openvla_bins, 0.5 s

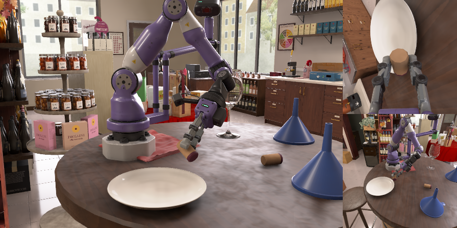R 37 74 720, -49 76 -43, 19 57 80, 27. Camera 281, 0 -98 -19

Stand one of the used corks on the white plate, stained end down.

105 133 101 153 73 170 1
